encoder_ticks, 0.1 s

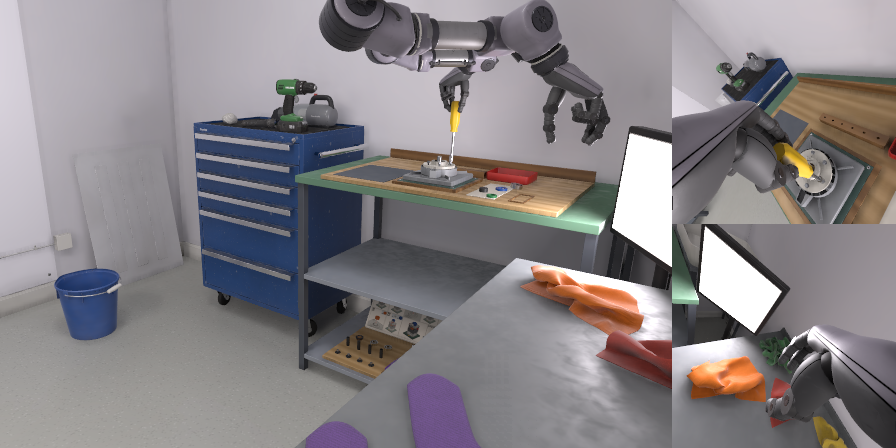R joints -21 28 114 11 -56 26, 381 -400 1121, 0 0 -100, 98 -18 0, 53, tips 15 13 124, 24 81 125, 5 81 126, -11 40 66, -27 38 59. L joints 16 1 75 -36 -102 108, 457 385 1113, 3 2 -100, 37 -93 -1, 21, tips 15 -25 124, 22 -61 126, 5 -61 124, -12 -43 55, -28 -40 51. Torso joints 795. Base. Camera -215 -1330 1243, 15 95 -29, 99 -15 1
1804,2368,3351,2171,1406,2343,53,15,13,124,24,81,125,5,81,126,-11,40,66,-27,38,59,2232,2054,2896,1642,891,3277,21,15,-25,124,22,-61,126,5,-61,124,-12,-43,55,-28,-40,51,795,0,0,2048

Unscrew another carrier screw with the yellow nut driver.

1806,2366,3350,2170,1406,2341,53,15,12,124,24,81,125,5,81,126,-11,40,66,-27,38,59,2126,2066,3034,1646,1069,2991,6,20,-63,108,20,-42,117,5,-41,113,-12,-43,55,-27,-40,51,795,0,0,2048
